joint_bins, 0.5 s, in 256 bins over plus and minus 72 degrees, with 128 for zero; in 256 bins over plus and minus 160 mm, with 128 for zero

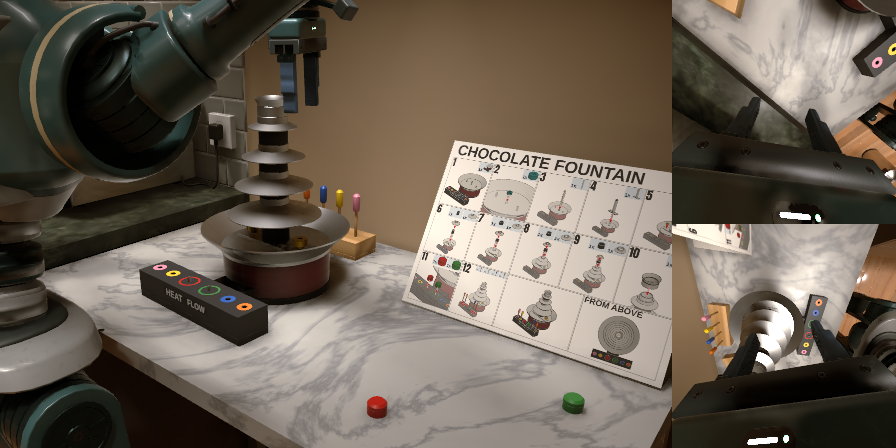R joints 135 37 -115 108 -57 86 132, 397 -152 352, 1 -3 -100, -94 -34 0, 72. L joints 121 64 -124 116 -79 75 -13, 408 280 212, 4 -8 -100, -86 -50 1, 64. Torso joints 505. Base. Camera -318 -813 487, 73 60 -32, 64 -77 1

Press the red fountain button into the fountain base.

127 161 114 158 107 122 126 167 128 128 128 128 128 128 128 148 127 128 128 128
